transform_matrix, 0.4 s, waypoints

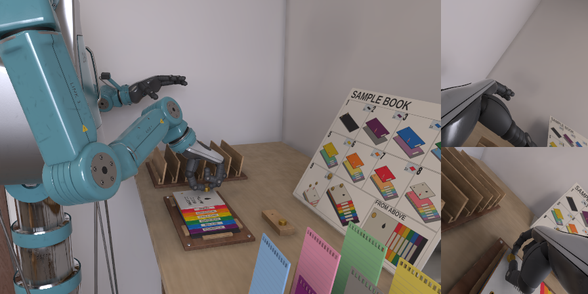R 379 -34 28, 1 0 -100, 100 6 1, 3, tips 15 34 106, 22 59 108, 7 45 62. L 347 293 241, 54 -84 -6, -80 -49 -34, 96, tips 15 12 123, 21 -106 124, 4 -106 125. Base. Camera 151 -943 384, 27 93 -25, 96 -28 -1
right matrix: -0.061 0.998 0.007 0.379 0.998 0.061 0.002 -0.034 0.002 0.007 -1.000 0.028; gripper: 0.003; thumb: 0.015 0.034 0.106; index: 0.022 0.059 0.108; middle: 0.007 0.045 0.062
left matrix: -0.254 -0.802 0.541 0.347 -0.232 -0.492 -0.839 0.293 0.939 -0.338 -0.061 0.241; gripper: 0.096; thumb: 0.015 0.012 0.123; index: 0.021 -0.106 0.124; middle: 0.004 -0.106 0.125
base: 0.000 0.000 0.000

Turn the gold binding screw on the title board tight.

right matrix: -0.061 0.998 0.005 0.378 0.998 0.061 0.001 -0.033 0.000 0.005 -1.000 0.027; gripper: 0.000; thumb: 0.016 0.033 0.106; index: 0.021 0.059 0.108
left matrix: -0.254 -0.802 0.541 0.347 -0.232 -0.492 -0.839 0.293 0.939 -0.339 -0.061 0.241
